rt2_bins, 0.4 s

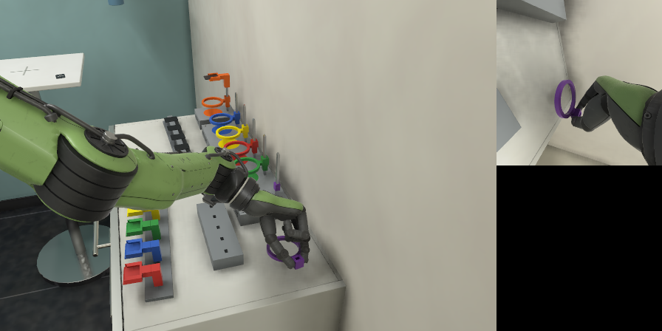R 202 -713 55, -65 -36 -67, 48 -88 0, 5, tips 15 33 124, 16 61 125, 7 45 63, -11 43 56. Base. Camera -338 -652 602, 84 4 -54, 5 -100 0

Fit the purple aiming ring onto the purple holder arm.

0 150 134 142 130 137 158 255 128 128 128 128 128 128 128 128 128 128 128 128 128 128 128
